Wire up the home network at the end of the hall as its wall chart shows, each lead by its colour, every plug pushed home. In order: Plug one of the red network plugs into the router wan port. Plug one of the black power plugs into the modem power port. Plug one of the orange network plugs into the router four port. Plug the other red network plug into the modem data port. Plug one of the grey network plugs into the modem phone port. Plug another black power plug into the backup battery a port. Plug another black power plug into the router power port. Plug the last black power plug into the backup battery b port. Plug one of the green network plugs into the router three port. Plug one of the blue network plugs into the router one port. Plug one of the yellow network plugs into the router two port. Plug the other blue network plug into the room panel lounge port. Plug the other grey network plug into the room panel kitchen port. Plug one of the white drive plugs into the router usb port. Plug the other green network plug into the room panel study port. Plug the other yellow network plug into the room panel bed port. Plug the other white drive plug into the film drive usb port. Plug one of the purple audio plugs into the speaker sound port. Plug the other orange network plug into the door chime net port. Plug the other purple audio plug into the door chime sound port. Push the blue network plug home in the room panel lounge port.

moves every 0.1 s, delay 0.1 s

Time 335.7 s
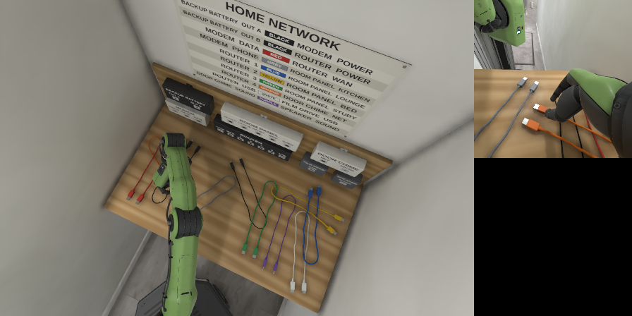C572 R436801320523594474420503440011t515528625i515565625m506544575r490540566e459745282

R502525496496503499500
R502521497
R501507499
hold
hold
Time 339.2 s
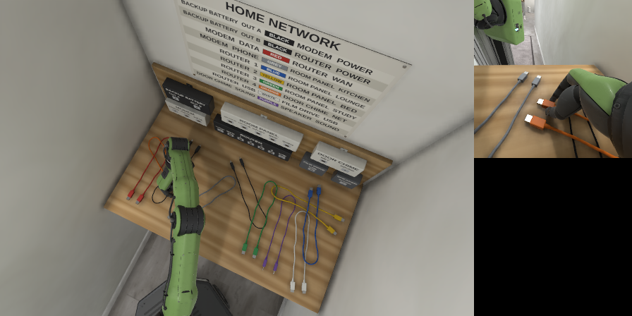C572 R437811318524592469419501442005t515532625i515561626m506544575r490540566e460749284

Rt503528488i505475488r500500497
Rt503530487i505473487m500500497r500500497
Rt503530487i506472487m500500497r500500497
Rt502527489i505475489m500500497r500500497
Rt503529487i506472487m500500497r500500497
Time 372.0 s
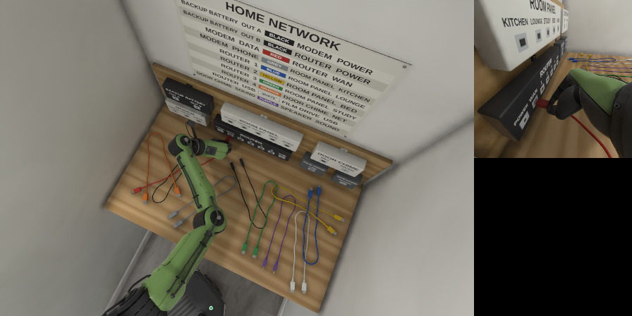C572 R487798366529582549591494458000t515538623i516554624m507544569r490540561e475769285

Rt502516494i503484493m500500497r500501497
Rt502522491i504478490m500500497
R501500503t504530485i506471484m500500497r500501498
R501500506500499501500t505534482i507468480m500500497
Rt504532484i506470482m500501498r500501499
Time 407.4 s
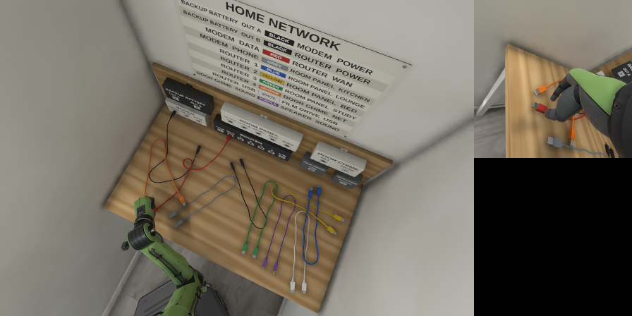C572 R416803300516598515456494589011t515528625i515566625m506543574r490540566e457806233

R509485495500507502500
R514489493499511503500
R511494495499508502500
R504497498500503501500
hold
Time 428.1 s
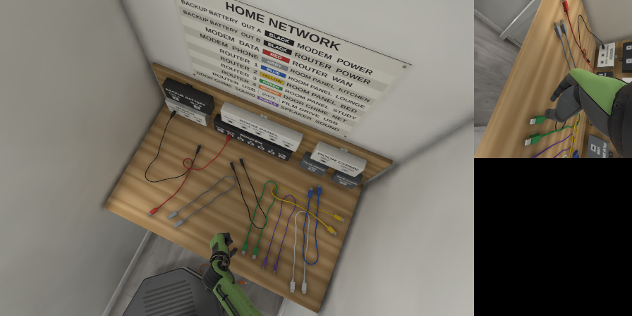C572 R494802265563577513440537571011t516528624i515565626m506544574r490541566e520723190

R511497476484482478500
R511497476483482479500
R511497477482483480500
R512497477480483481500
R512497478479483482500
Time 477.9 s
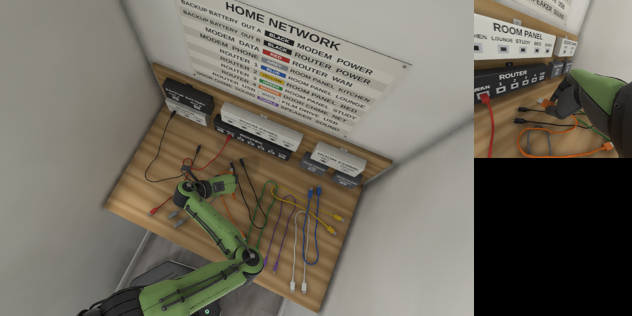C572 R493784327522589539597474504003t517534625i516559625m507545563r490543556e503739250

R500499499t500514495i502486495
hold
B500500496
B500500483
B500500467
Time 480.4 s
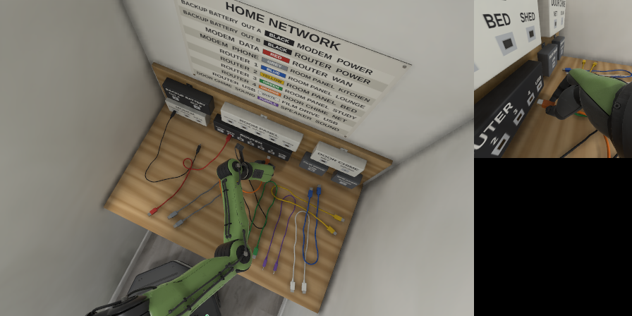C572 R527798344519584550593501463002t516535624i516559625m507545563r490543556e495747256

Rt502514495i502486495m500500499
hold
Ri502486495
hold
hold
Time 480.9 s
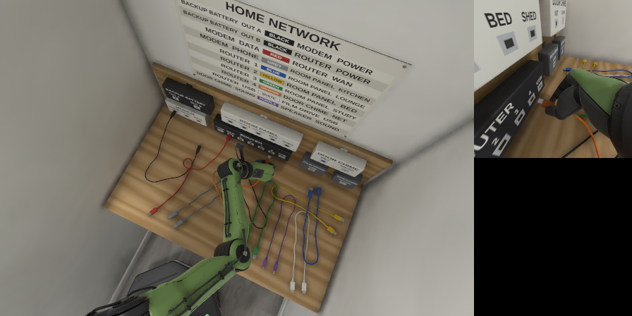C572 R527798345519584550593501463003t517534624i516559625m507545562r490543556e495747257

R502499505498501501500
R504499510497502502500
R503499510497501502500
R502499506
R502499504500500501500
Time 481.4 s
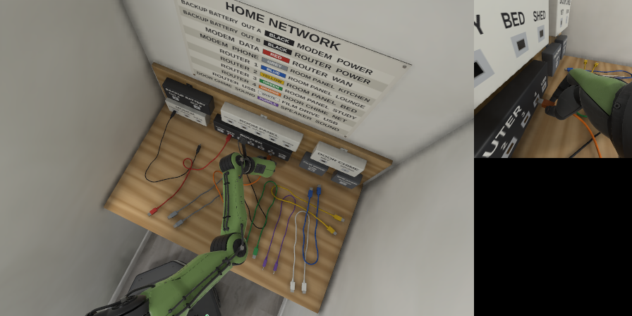C572 R528798348518587547592502462003t517534624i516559625m507545562r490543556e492746262

R502499503
R501500502
Rt501516495i502485495m500500501
Rt502519494i503482493
Rt502522492i504479491
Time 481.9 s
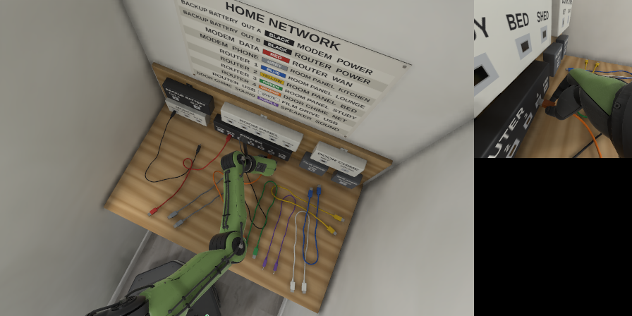C572 R528798349517587547592503462003t516534624i516560625m507545562r490543556e491746263

R501500501500500500500t503528489i505473488
R501498503t505536483i507466482
R500497506500500501500t505538480i507464479
R500497508t506537481
R501499509500499501500
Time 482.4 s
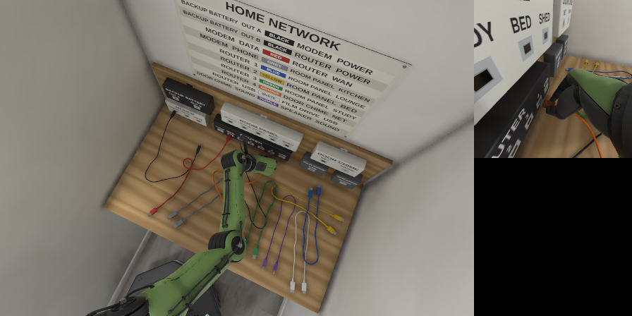C572 R529797349517587546592503461002t515536624i516560625m507545563r490543556e491745264

R501500509
hold
hold
R500499506
R500498508501499501500
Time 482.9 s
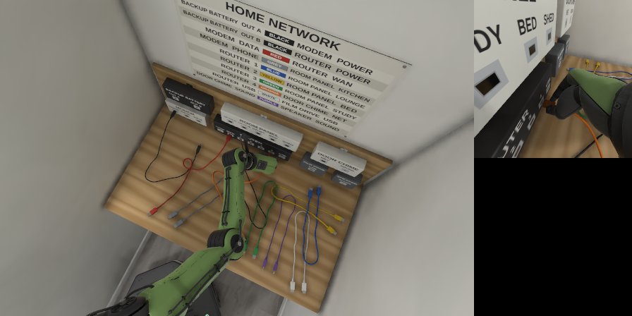C572 R529797350516587546592504462002t515535624i516560625m507545563r490543556e490745265

R500498510
R500499511
R499499510502499501500
Rt506537480
hold
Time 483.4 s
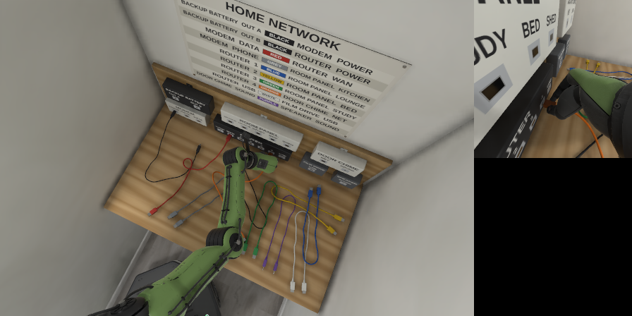C572 R529797351515588546592505461001t514536624i515560625m507545563r490543556e489744267

hold
R499499510
R499498512501498501500
R498498513
R498498512502498501500
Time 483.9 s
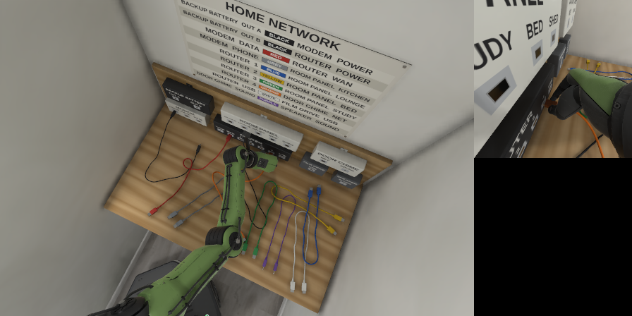C572 R529796352514588545592505461000t511538623i515562626m507545563r490543556e489744268

Rt509533482
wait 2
R498499512502498501500
R497499514502498502500
R497499515
R497499514
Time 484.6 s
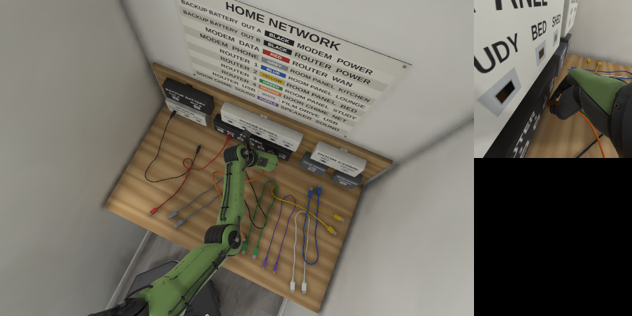C572 R529796353513588545592507461000t508541622i515565626m507545563r490543556e487743270

R497499513
hold
hold
R501497507502498499500
R505496504501498498500t509523489i507466486
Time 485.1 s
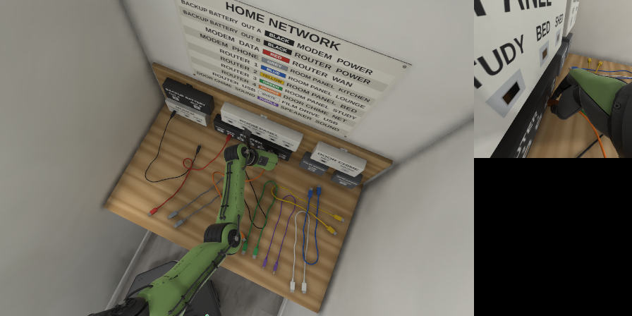C572 R529796354513588546592507461000t508541621i515565626m507545563r490543556e488743269

R505495504t503509497i502488497
Rt500501499i500502500
R503496505t501500499i500504500
Rt502499500i500504500
R502499500500500500500t502498500i500505500
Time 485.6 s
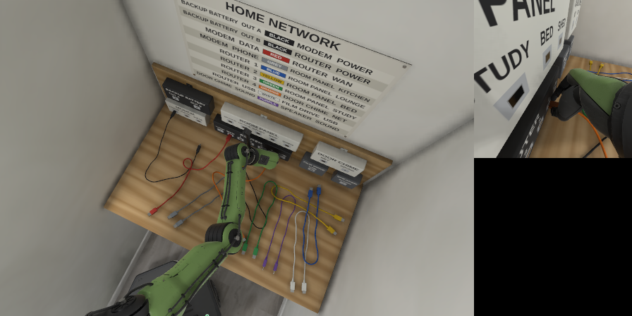C572 R530795355514588546592505462003t506537622i515566626m507545563r490543556e488743269

R502499500i500505500
Ri500505500
Rt501501499
R500499501
hold
R499500501
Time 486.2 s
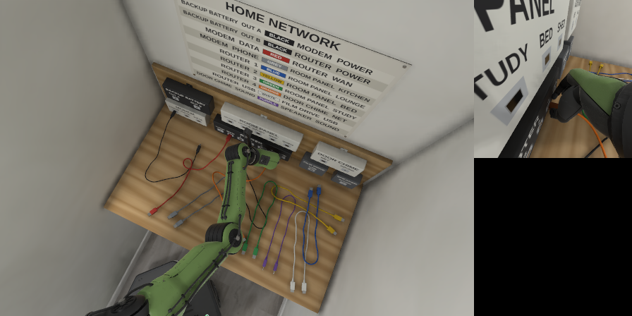C572 R531795354514588546592505462009t508535621i514572626m507545563r490543556e489743269

Rt501502500
R499501498501500499500
R494505487506500496500
R490509475509501495500t500502499i500499500
R492507478507501497500i500496500
R497502491503500499500t499500499
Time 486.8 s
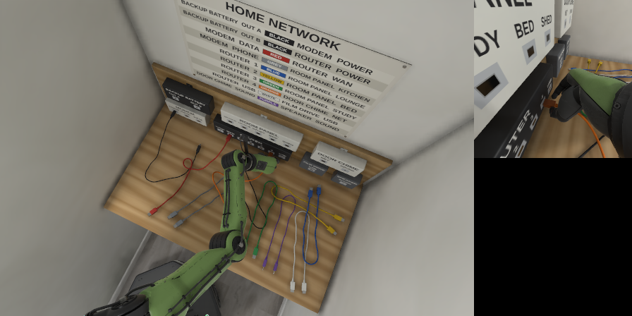C572 R528797350518584552592504462007t509536621i514573626m507545563r490543556e493746261

Rt503494502i501496500m500499505r500498505
Rt505492503i501496500m500498507r500497506
Rt505493503i500497500m500498508r500497507
Rt504499502i500495500m500500507r500499506
Rt502503501i500493500
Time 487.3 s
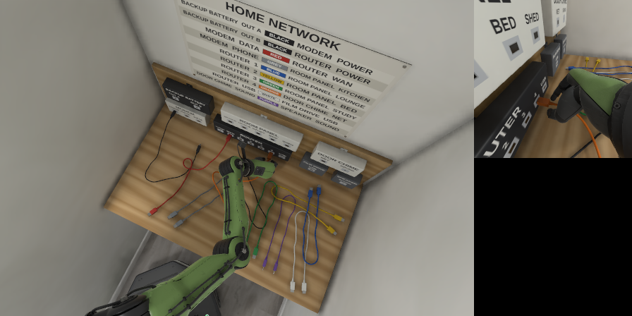C572 R528798348518582554592504462010t513530624i515566626m507543571r490540563e494747258

Ri501493499
Rt501505500i501493499
Rt500504500i500498500
Rt500504500i499500500
Rt500504500i500501500
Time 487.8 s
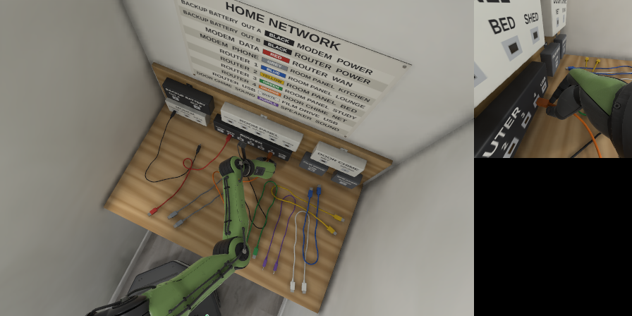C572 R528798348518582554592504462001t515536624i516559626m507544574r490540566e494747258

Rt500505500
Rt500505500
Rt501505498i501493498
Rt502511496i503485495m500500497r500501498
Rt502515493i503482493r500500497
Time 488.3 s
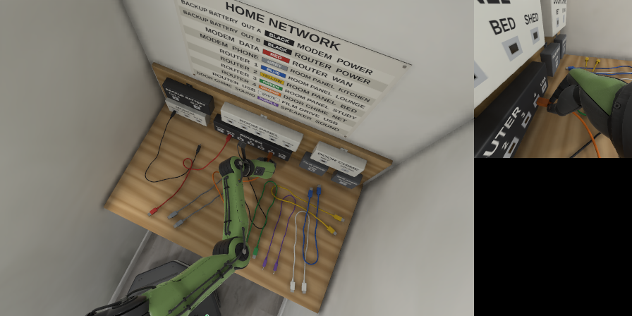C572 R528798348518582554592504462000t515540624i516559625m507544574r490540566e494747258

Rt501513495i502486495m500500497r500500497
Rt502515494i503483494m500500497r500500497
Rt501512496i502487496m500500497r500500497
Rt501514495i502485495m500500497r500500497
Rt502517493i503482493m500500497r500501497
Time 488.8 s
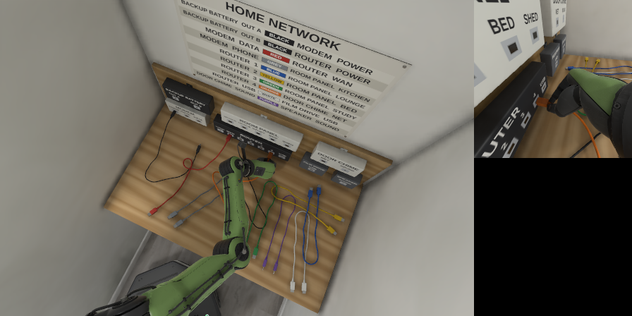C572 R528798347518582554592504462000t515540624i516557625m507544569r490540560e494747258

Rt501513495i502487495m500500497r500501497
Rt502516494i503484494m500500497
Rt502521491i503479490m500500497r500501498
R499500502i503479491
R498500504t503524489i504476488m500501498r500501499
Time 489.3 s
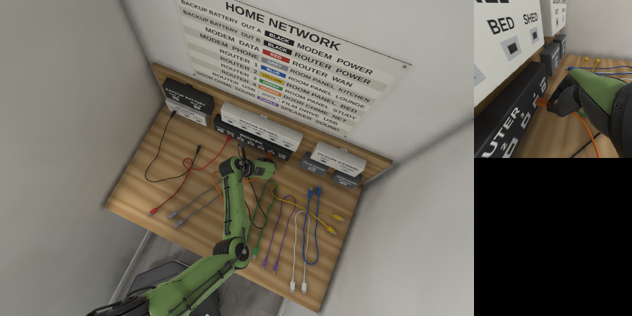C572 R528798347519582554592504462000t515540624i517557625m507544564r490542556e494747258

R498499505500499501500t503528487i504472486r500501499
R499499506t503531484i504469483
Rt505534481i507466481
Rt506536480i508465479
hold
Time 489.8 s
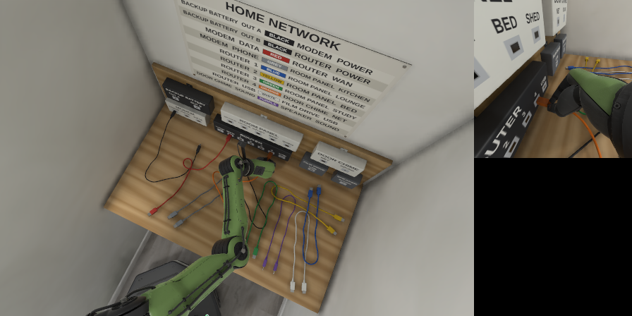C572 R527798348518583553592505462000t515541624i516556625m507545563r490543555e493747259

hold
R500500502t505534481i507465480r500500501
R499501501500500500500t503524488i505474487m500500502r500499503
Rt501502497i501495497m499499507r500498507
Rt500488500i499507500m500497508r500499507
Rt500487501i499509500m500499508r500499506
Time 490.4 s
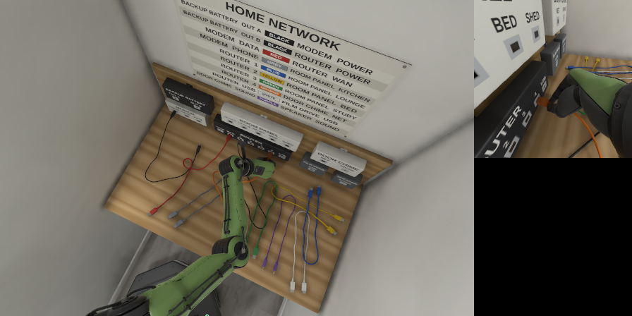C572 R527798348518583553592505461000t515539623i516557625m506544567r490541560e493747259

Rt500487501i499510501m500500505r500499504
Rt500495501i499507501
R500499499
R498494495500500498500t500501500i500499500m500500501
R496488489500501497500
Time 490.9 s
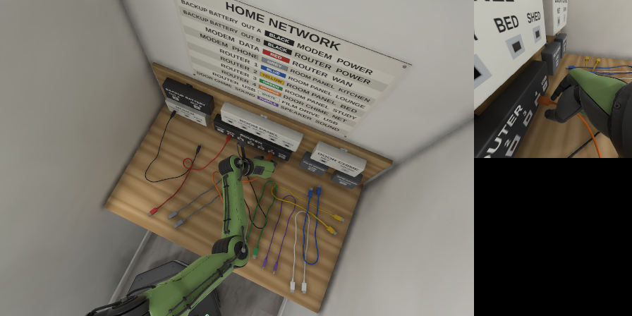C572 R527797348518583553592504462013t515527624i515568626m507543574r490540566e493747259

R493481481500502495500t500501500i500498500
R488476477501501493500
R476472478505495494500i500499500
R462472481508487495500
R451479485509480499500
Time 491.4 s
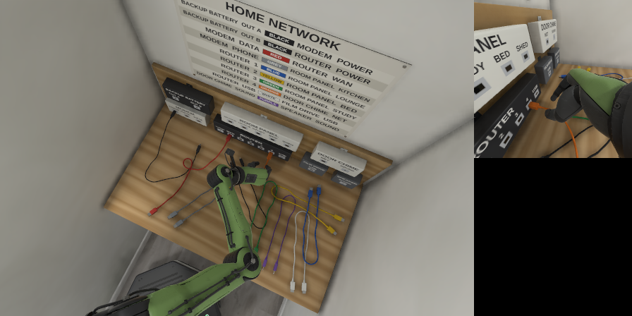C572 R517784337523577560595497468011t515528624i515566626m507543574r490540566e505743247

R445489487509477504500
R442498484506477507500
R442503480503478509500
R444506476502479510500
R445508472500480511500
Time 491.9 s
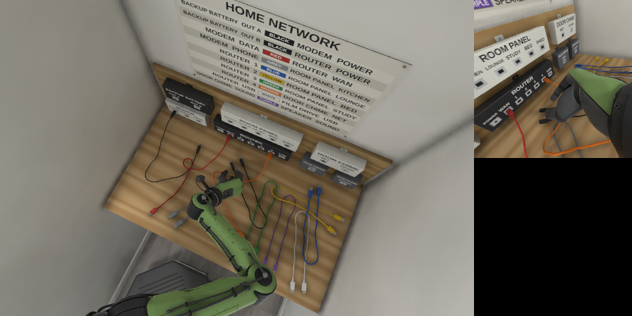C572 R487782328488570570599509507011t515528624i515566626m507543574r490540566e513736236

R447510468499481512500
R449511466498481513500
R451512463497482513500
R453511460496483514500
R455510457496484515500
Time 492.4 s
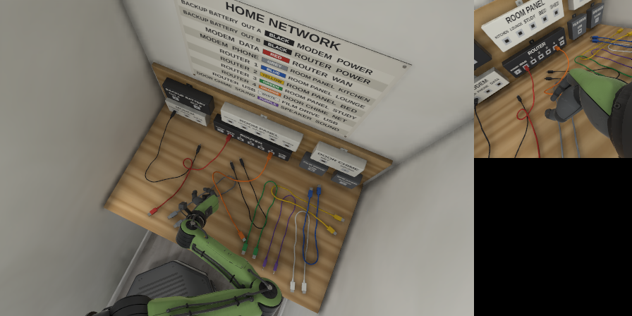C572 R462786312455567560589529534011t515528624i515566626m507543574r490540566e515735228

R457509455496484516500
R460509453496485517500
R462508451496485518500
R465507451497486519500
R470507452499487519500
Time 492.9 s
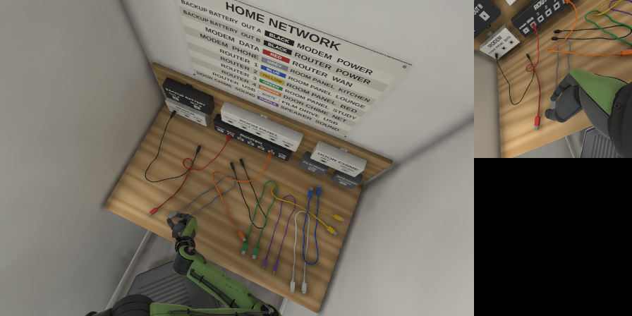C572 R437790285421549537562558554011t515528624i515566626m507543574r490540566e515735208

R479507459500490516500
R487507467502493513500
R493508474503495510500
R497509477504496509500
R499510478505498508500
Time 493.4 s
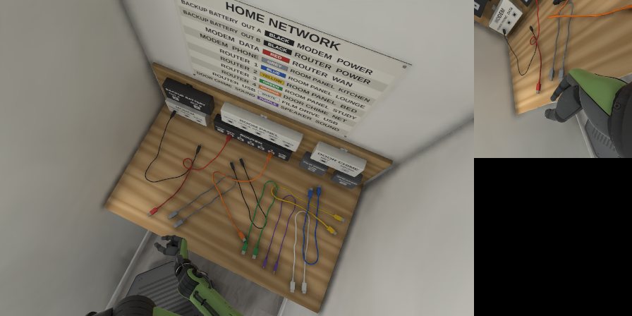C572 R430793267408529528540567563011t515528624i515566626m507543574r490540566e510734190

R501511478506499506500
R503512477506500505500
R504512478506501504500
R503508486
hold
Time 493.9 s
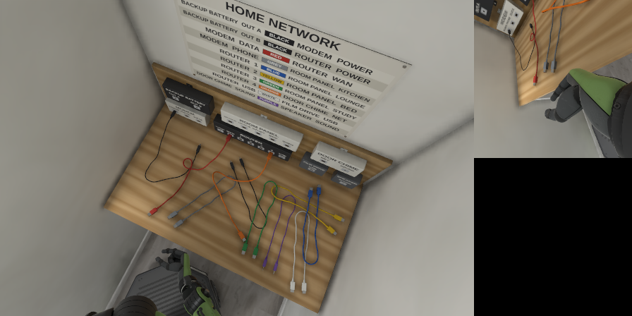C572 R431798257407518531535563569011t515528624i515566626m507543574r490540566e502734175

R500500500500500500500
hold
hold
R500500500
hold
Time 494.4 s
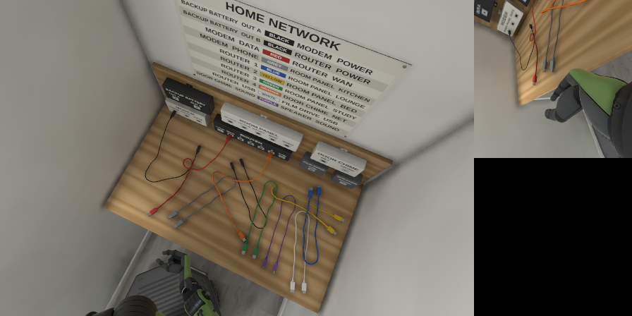C572 R431798257407518531535563569011t515528624i515566626m507543574r490540566e502734175

R500498501
R500493500e501493501
R500486500e501485501
R500479500e502479501
R500473500e503475503
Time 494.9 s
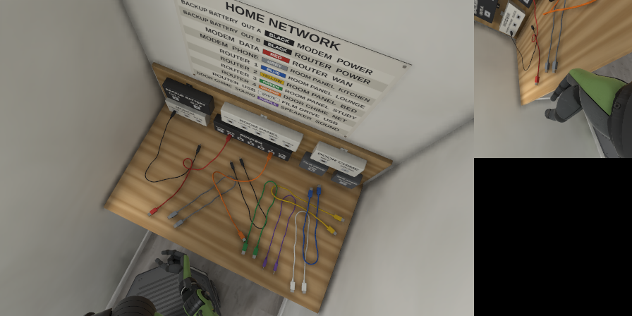C572 R431794257407518531535563569011t515528624i515566626m507543574r490540566e502731175

R501472500e504475502
R501474500e502476501
R501475500e501477500
R501475500e501477500
R501475500e501477500
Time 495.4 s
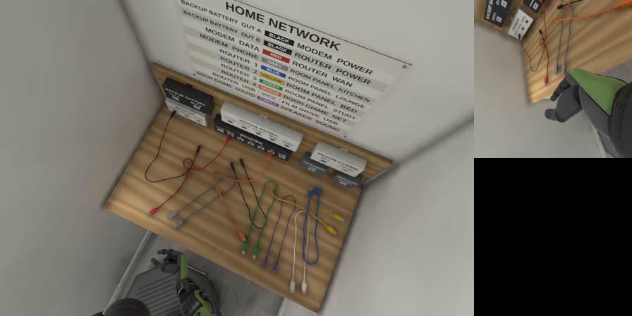C572 R431779257406518530534564569011t515528624i515566626m507543574r490540566e503715176

R502476500e501477500
R502479500e499479499
R502485500e496483498
R501493500
hold
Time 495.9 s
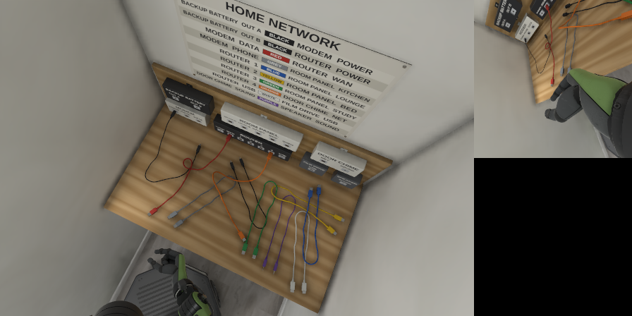C572 R432770257407518531535563569011t515528624i515566626m507543574r490540566e502705175

hold
hold
hold
hold
B500500503
B500500509
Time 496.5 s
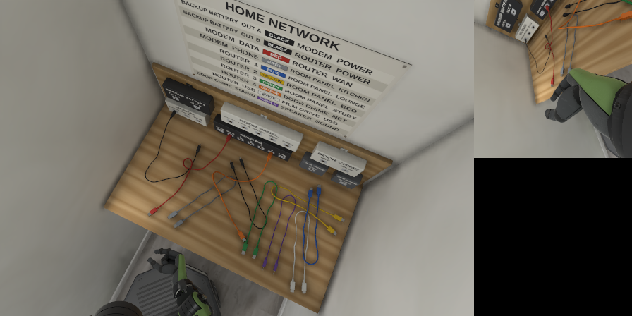C572 R431770257407518531535563569011t515528624i515566626m507543574r490540566e502706176

B500500516
B500500524
R499499500 B500500530
B500500537
B500500543
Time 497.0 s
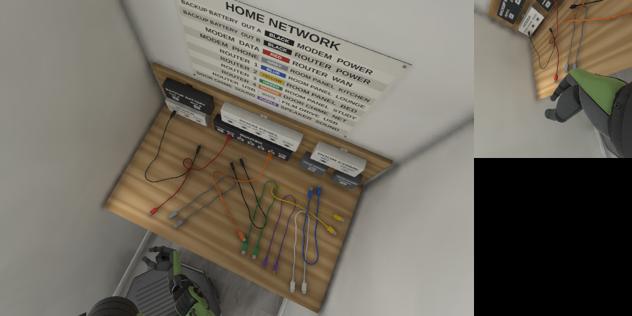C572 R426770258404518524530563572011t515528624i515566626m507543574r490540566e503706182

B500500550
B500500555
B500500561
B500500565
B500500570
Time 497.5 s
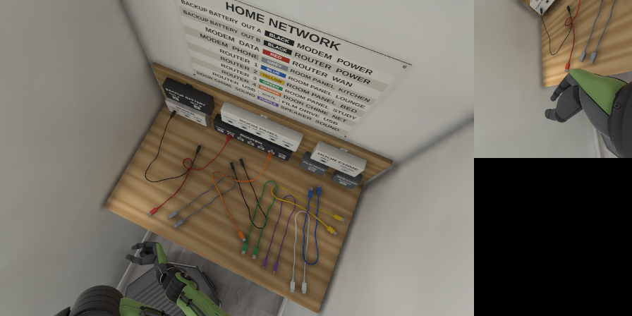C572 R411770260402518504515563576011t515528624i515566626m507543574r490540566e502706199

B500500574
B500500577
B500500580
B500500583
B500500585
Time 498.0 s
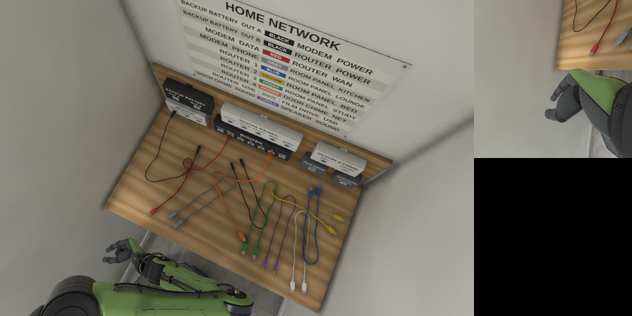C572 R389770257405518474490563577011t515528624i515566626m507543574r490540566e493706229

B500500585
B500500586
B500500587
B500500587
B500500586
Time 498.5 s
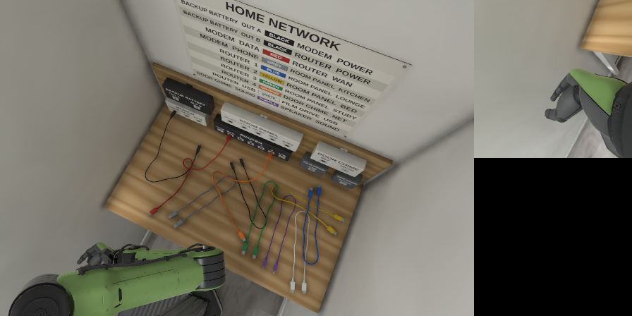C572 R368770247418518445467563570011t515528624i515566626m507543574r490540566e475706253

B500500583
B500500580
B500500578
B500500575
B500500571
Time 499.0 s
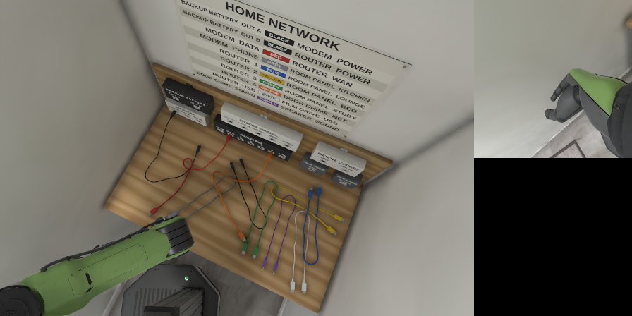C572 R352770232438518424448563557011t515528624i515566626m507543574r490540566e453706270

B500500567
B500500561
B500500556
B500500551
B500500545
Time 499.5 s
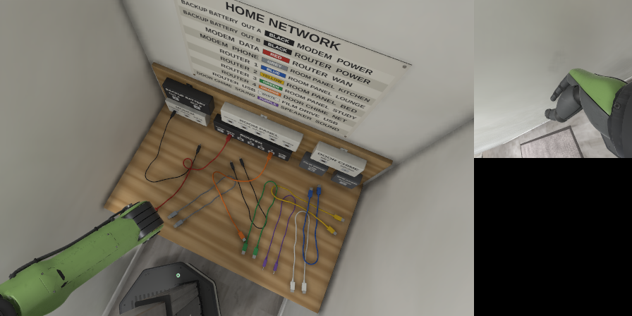C572 R343770219456518412436563544011t515528624i515566626m507543574r490540566e434706277

B500500538
B500500532
B500500525
B500500518
B500500511
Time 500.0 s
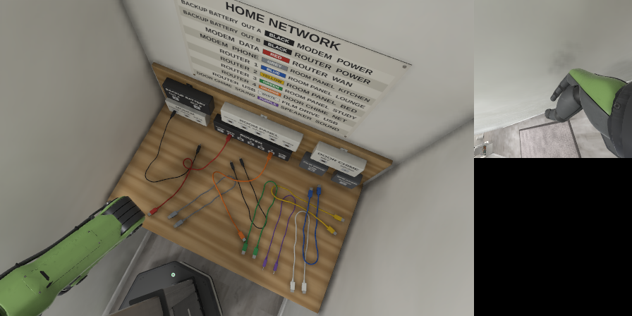C572 R340770211466518408432563537011t515528624i515566626m507543574r490540566e425706279

B498500504
B490500500
R501500501 B475500499
B459500499
B449500499
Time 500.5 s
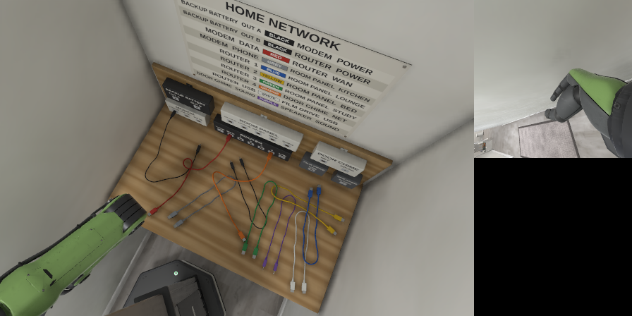C572 R345770213467518407432564536011t515528624i515566626m507543574r490540566e427706281

B446500499
B450500499
B460500500
B476500500
B491500498
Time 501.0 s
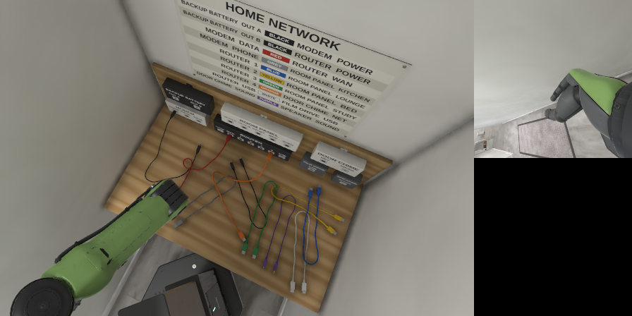C572 R371770222467518407432563537011t515528624i515566626m507543574r490540566e453706291

B500500491
B501500479
B501500465
B500500453
B500500443
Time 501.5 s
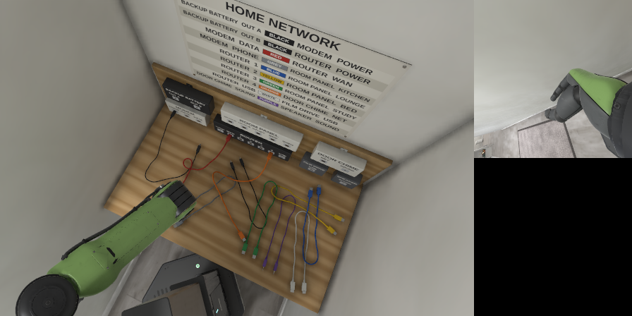C572 R372770227460518410435563541011t515528624i515566626m507543574r490540566e459706290

B500500434
B500500428
B500500424
R501500500 B500500422
B500500422
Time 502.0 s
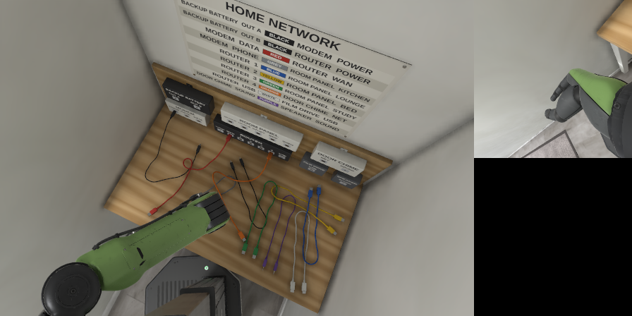C572 R382770243439518423447563557011t515528624i515566626m507543574r490540566e480706283

B500500424
B500500430
B500500437
B500500445
B500500455
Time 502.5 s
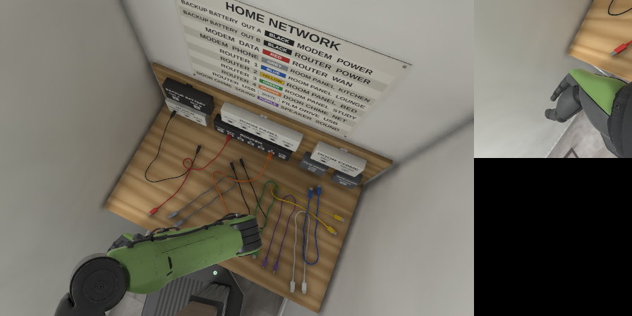C572 R396770257421518442464563568011t515528624i515566626m507543574r490540566e501706269

B500500467
B500500480
hold
R499499500
hold
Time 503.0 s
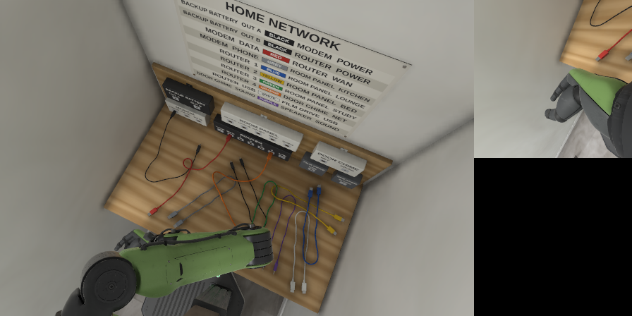C572 R401770260416518449470563571011t515528624i515566626m507543574r490540566e509706262

hold
R500502501
R502510506504498501500
R505520512508495501500
R509529522514491501500
